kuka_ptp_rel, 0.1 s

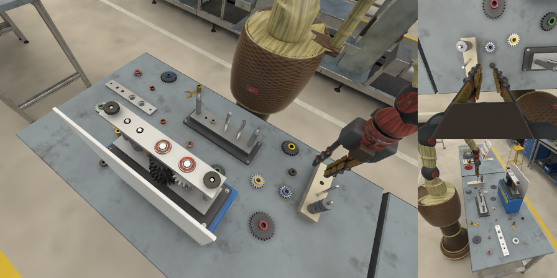R joints -41 16 36 93 -1 35 42, 444 350 192, 0 -1 -100, 0 -100 1, 28. Torso joints 416. Base. Camera 839 164 675, -46 -24 -86, -58 81 8

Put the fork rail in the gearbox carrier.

PTP_REL {A1 -1.38, A2 1.84, A3 -0.68, A4 -2.14, A5 0.02, A6 0.98, A7 1.35}
